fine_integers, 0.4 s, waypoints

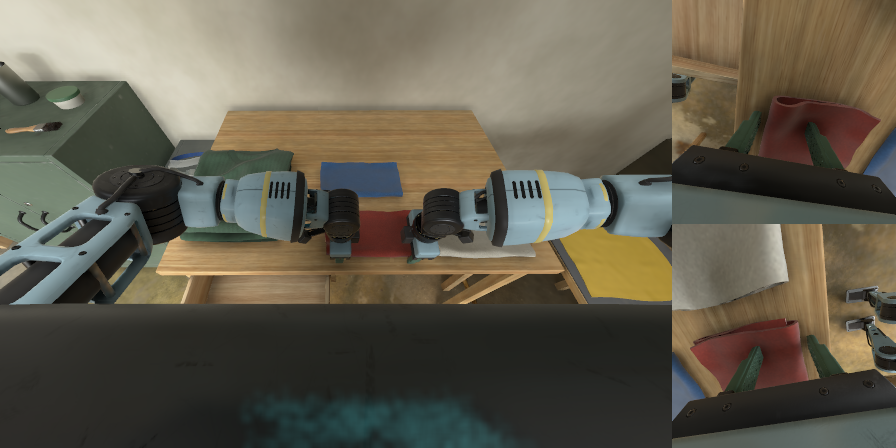R 433 -202 800, 14 0 -99, -99 -1 -14, 62. L 435 -9 798, 14 1 -99, 99 1 14, 62. Base. Head 0 57. Camera 156 0 1353, 54 0 -84, 0 -100 0
43290,-20187,80033,-21614,21398,-1518,6239,43472,-860,79782,21449,21585,1607,6173,0,0,0,7,10012

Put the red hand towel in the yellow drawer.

43485,-20184,79902,-21617,21402,-1510,5540,43698,-864,79568,21461,21585,1590,5746,7,-17,0,7,10012
